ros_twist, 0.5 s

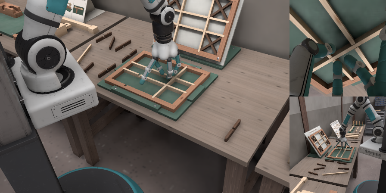R 496 40 64, 1 -2 -100, 39 -92 2, 23, tips 0 -19 146, 107 -34 135, 12 16 147, -12 15 147, -111 -36 131. Base. Camera -15 -822 769, 33 70 -63, 87 -48 -8

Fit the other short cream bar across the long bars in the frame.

twist: {linear: {x: -0.113, y: 0.208, z: 0.016}, angular: {x: 0.01, y: 0.00, z: 0.17}}
gripper: {position: 0.023}
thumb: {thumb_x: 0.000, thumb_y: 0.000, thumb_z: 0.000}
index: {index_x: 0.000, index_y: 0.000, index_z: 0.000}
middle: {middle_x: 0.000, middle_y: 0.000, middle_z: 0.000}
ring: {ring_x: 0.000, ring_y: 0.000, ring_z: 0.000}
little: {little_x: -0.002, little_y: 0.000, little_z: -0.001}
cmd_vel: {linear: {x: 0.000, y: 0.000}, angular: {z: 0.000}}
